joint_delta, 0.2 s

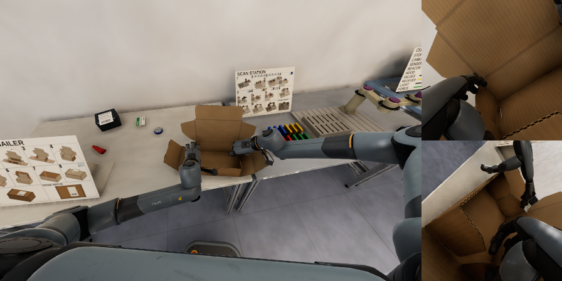R joints 74 59 -114 92 -13 12 56, 559 -112 54, 35 0 -94, -1 100 0, 11, tips 17 27 108, 26 64 109, 6 44 75, -13 40 66. L joints 17 40 -63 113 -20 -76 87, 500 100 57, 25 4 -97, -95 -18 -25, 96, tips 17 36 107, 32 -128 108, 6 -131 109, -20 -129 106. Torso joints 714. Base. Head 4 50. Camera 126 5 665, 65 4 -76, 6 -100 0

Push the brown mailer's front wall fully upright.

R548529474534499516528499t500500500i500500500m500500501r500500500 L501499502496519502494499t500500500i500500500m500510504r500500500 B500500500
